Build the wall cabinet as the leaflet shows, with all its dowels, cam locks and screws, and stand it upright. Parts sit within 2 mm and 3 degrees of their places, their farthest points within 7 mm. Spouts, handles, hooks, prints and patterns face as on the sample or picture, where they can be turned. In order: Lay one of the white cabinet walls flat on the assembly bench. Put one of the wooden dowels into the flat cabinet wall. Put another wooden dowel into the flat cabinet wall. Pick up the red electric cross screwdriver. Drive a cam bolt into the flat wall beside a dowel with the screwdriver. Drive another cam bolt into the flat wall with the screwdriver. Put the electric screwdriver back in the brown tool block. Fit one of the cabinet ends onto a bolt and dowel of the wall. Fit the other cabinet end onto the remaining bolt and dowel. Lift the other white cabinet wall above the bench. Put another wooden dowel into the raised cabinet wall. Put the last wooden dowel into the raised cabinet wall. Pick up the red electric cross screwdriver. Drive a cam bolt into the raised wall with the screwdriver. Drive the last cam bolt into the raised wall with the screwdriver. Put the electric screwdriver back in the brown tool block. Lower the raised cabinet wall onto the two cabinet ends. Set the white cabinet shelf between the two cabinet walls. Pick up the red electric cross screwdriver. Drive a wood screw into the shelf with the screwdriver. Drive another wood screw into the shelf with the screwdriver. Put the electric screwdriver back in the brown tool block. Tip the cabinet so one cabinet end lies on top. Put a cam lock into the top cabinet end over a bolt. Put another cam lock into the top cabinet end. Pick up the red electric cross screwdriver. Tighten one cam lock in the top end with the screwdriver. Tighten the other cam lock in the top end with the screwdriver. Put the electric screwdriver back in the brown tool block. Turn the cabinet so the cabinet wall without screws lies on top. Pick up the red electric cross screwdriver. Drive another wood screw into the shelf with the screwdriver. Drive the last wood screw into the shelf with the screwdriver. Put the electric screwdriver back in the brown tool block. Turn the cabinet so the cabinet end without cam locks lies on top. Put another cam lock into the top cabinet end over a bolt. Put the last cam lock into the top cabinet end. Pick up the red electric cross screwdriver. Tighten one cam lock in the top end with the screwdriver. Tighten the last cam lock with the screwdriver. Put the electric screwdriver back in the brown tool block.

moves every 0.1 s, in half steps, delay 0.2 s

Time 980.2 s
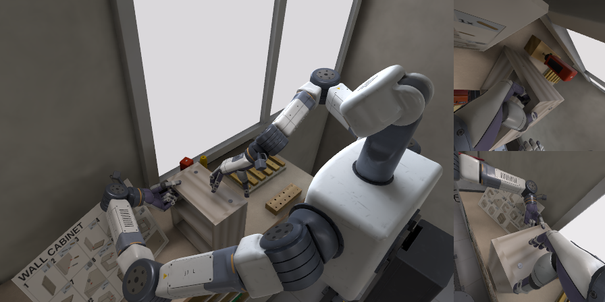C539 R510681420497599484402500520085t515497625i521597627m504598626r488600622l472597606e587622488 L467695437587481546487402483011t515467624i524441626m507442625r490457556l478459551e464674339

R432500590507512499500t500503500i500497500m500495500r500496500l500497501e497496500
R434502589507512499500i500497500m500497500r500496500e488498495
R432500590507512499500t500502500i500501500m500499500e484498493
R432500590507512499500t500511500i500495500m500498500e480496491
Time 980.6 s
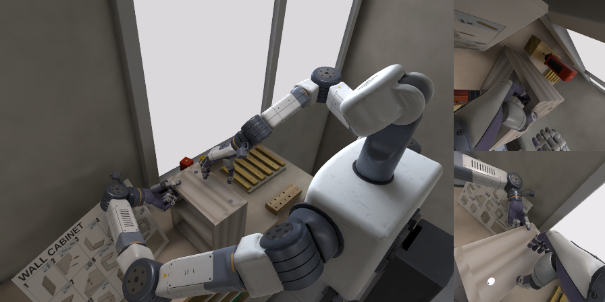C539 R499681436497599488404500527066t515507625i521587626m504588626r488588622l472589609e588621488 L467695437587481546487402483011t515467624i524441626m507442625r490457556l478459551e464674339

R432502590506512501500t500503500i500499500
R432502590507512499500t500513499i500493500m500495499
R433508592507514499500t500495500i501500500m499500500
R435518588508514501500i500501500m500501500e462510482
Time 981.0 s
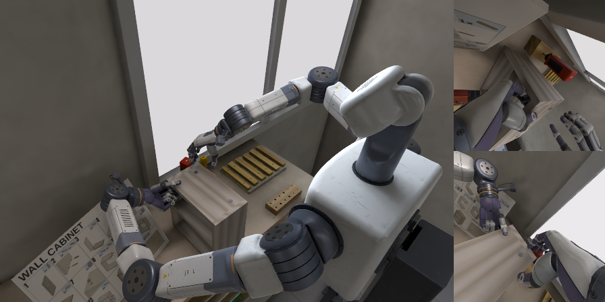C539 R486681454497600493406499535056t515514625i521585626m504586626r488586622l472588610e584621487 L467695437587481546487402483011t515467624i524441626m507442625r490457556l478459551e464674339

R442540577508514501500m500502500
R452560564508514501500
R468564543507510499500
R481554524506508501500
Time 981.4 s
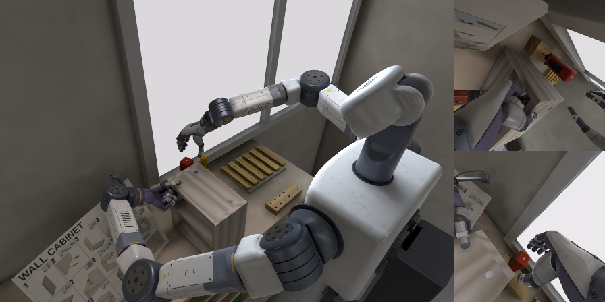C539 R473685471497600498410498543060t515510625i521585626m504585625r488586622l472588610e576623484 L467695437587481546487402483011t515467624i524441626m507442625r490457556l478459551e464674339

R492530509
R498512501
hold
hold
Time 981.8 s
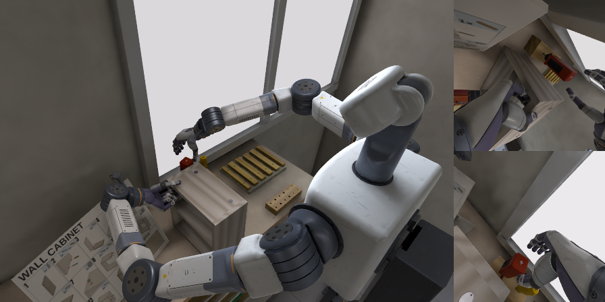C539 R469695477497600502412497548061t515509625i521585626m504585625r488586622l472588610e572630481 L467695437587481546487402483011t515467624i524441626m507442625r490457556l478459551e464674339

R498502501
hold
R497506500
R496532498502500499500
R495562497502500496500e485526489
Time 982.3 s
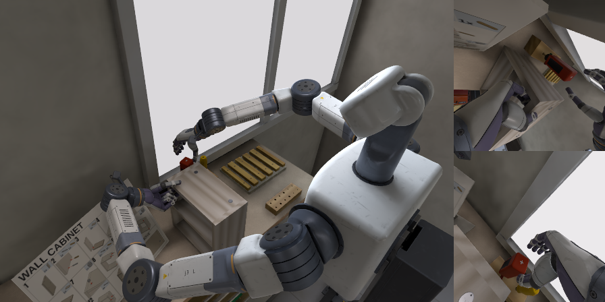C539 R469695477497600502412496548061t515509625i521585626m504585625r488586622l472588610e572630481 L467695437587481546487402483011t515467624i524441626m507442625r490457556l478459551e464674339

R496588498e480540485
R494590499
R498576501
R500554500
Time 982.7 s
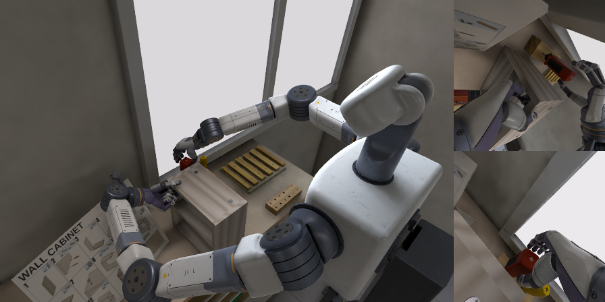C539 R469707477499600503412498548061t515509625i521585626m504585625r488586622l472588610e570634479 L467695437587481546487402483011t515467624i524441626m507442625r490457556l478459551e464674339

R498532501
R498522501
R498518501
R500518500
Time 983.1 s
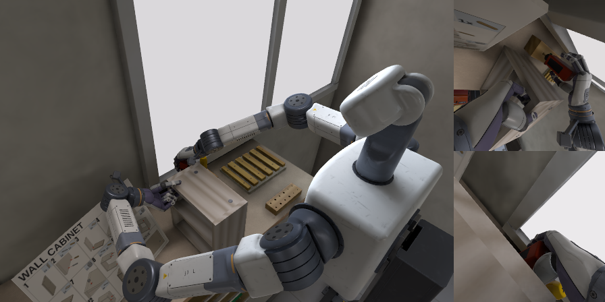C539 R468717477498600503412497548061t515509625i521585626m504585625r488586622l472588610e568641478 L467695437587481546487402483011t515467624i524441626m507442625r490457556l478459551e464674339

hold
hold
Rt500499499
hold
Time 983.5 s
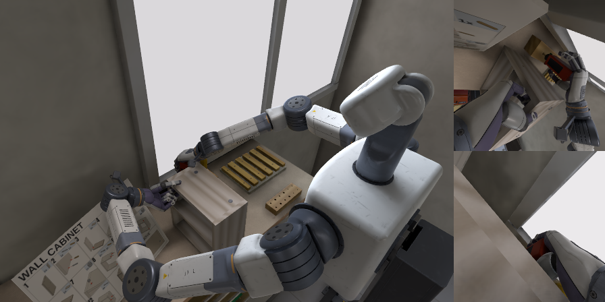C539 R469719477498600503412497548062t515509624i521585626m504585625r488586622l472588610e568643477 L467695437587481546487402483011t515467624i524441626m507442625r490457556l478459551e464674339

hold
Ri500497500m500495500r500495500l500496500
hold
Ri500497499m500495500r500495500
Ri500496499m500495500r500495500l500497499
Ri500495500m500495500r500495500l500497500
Ri500495500m500495500r500495500l500496500
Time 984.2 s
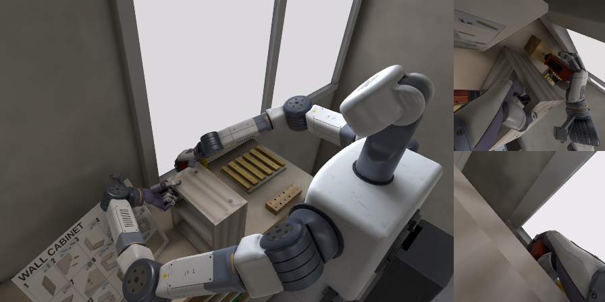C539 R469719477498600503412497548058t515508624i521582626m504580625r488581622l472584610e568643477 L467695437587481546487402483011t515467624i524441626m507442625r490457556l478459551e464674339

Ri500495500m500495500r500495500l500495500
Ri500495500m500495500r500494500
Ri500496500m500495500r500494500l500496500
Ri500496500m500495500r500494500l500495500
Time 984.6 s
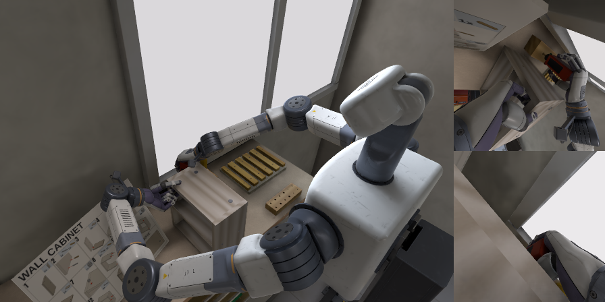C539 R469719477498600503412497548052t515508624i521576625m504574625r488575622l472579609e568643477 L467695437587481546487402483011t515467624i524441626m507442625r490457556l478459551e464674339

Ri500496500m500501500r500494500l500495500
Ri500496500r500494500l500495500
Rt500516499i500495499m500496498r500499500l500496500
Rt501531496i500488497m500491498
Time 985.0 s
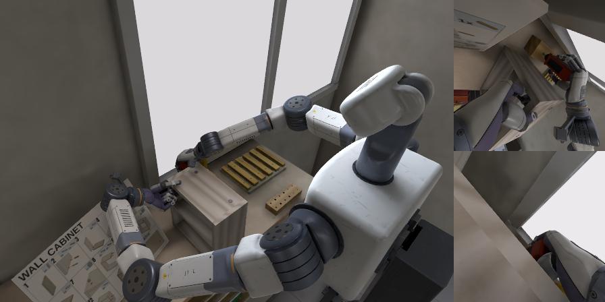C539 R469719477498600503412497548049t515508624i521572625m504571626r488567622l472573609e568643477 L467695437587481546487402483011t515467624i524441626m507442625r490457556l478459551e464674339

Rt503539491i500482495m500488497
R497502500t502530492i500481494m500488496r500497498
Rt503533490i499477493m500484495r500491497l500495500
Rr500492497
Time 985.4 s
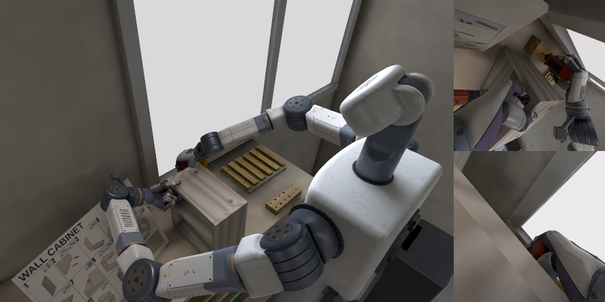C539 R469719477498600503412497548036t515519624i521571625m504570625r488566622l472569609e568643477 L467695437587481546487402483011t515467624i524441626m507442625r490457556l478459551e464674339

Ri499477493r501494498
Ri500477493r501495499
hold
R500500500
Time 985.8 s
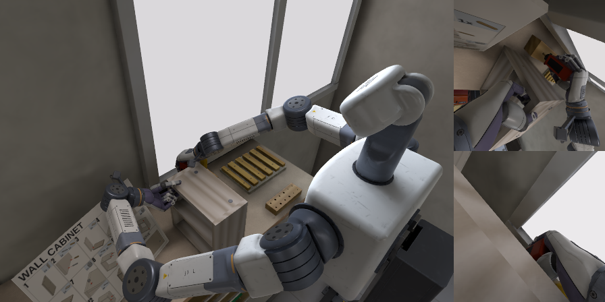C539 R468719477498600503412497548036t516519624i520570625m503569625r488563621l472564609e568643477 L467695437587481546487402483011t515467624i524441626m507442625r490457556l478459551e464674339

R500490500
R498478501 L499514498
R497466500 L499516496
R499460498t500533489r501495498e499470506 L499516496
R497458500
R498454501 L497518497
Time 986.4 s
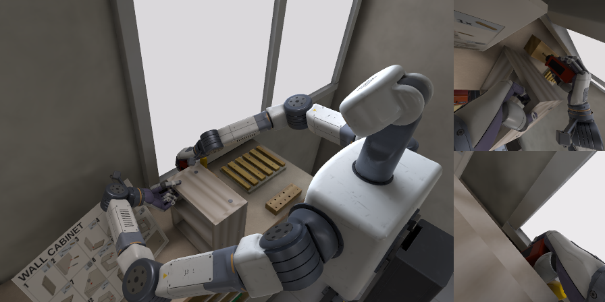C539 R468716477498600503412497548036t516519624i520570625m503569625r488563621l472564609e569642478 L467696437587480546487402483011t515467624i524441626m507442625r490457556l478459551e464674339

R498450501
R500446500
R497432500499496498500
R497412500499490498500e513450510 Le502504499
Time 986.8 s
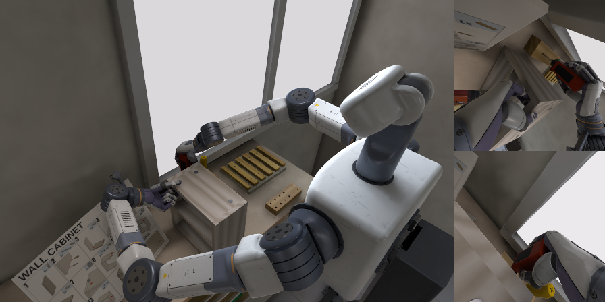C539 R468707477498600503412497548036t516518624i520569625m503569625r488563621l472564609e569636479 L467696437587480546487402483011t515468624i524441626m507442625r490457556l478459551e464674339

R498394501498478501500e519442513
R499390498498466501500e524444514
R499384498498460501500
R499384498498460501500
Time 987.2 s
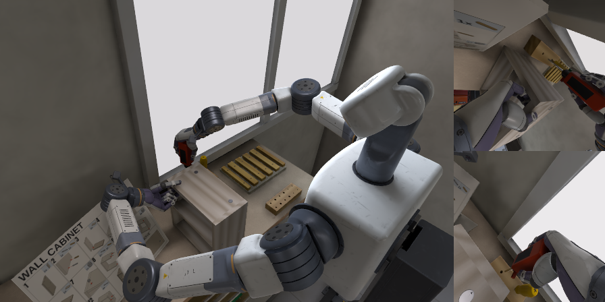C539 R469692477498600502409497542036t516518624i520569625m503568625r488562621l472564609e572627481 L467696437587480546487402483011t515468624i524441626m507442625r490457556l478459551e464675339

R500388497498460501500
R501390494498458501500 Lt500462481i498514494m499506498
R506400485498458501500
R511418470500458500500e507478499
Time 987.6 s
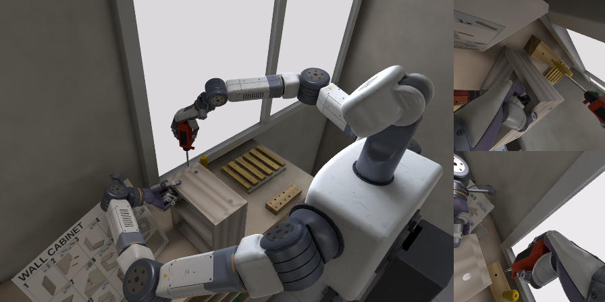C539 R469669476496600501401496516036t516518624i520569625m503568625r488562621l472564609e576620483 L467696437587480546487402483011t515468624i524441626m507442625r490457556l478459551e464674339

R520442449500458500500t499534490r500496499e513484503
R529462432498458501500e516492507
R538484414498458501500e519502510
R538496408498460501500e515506508
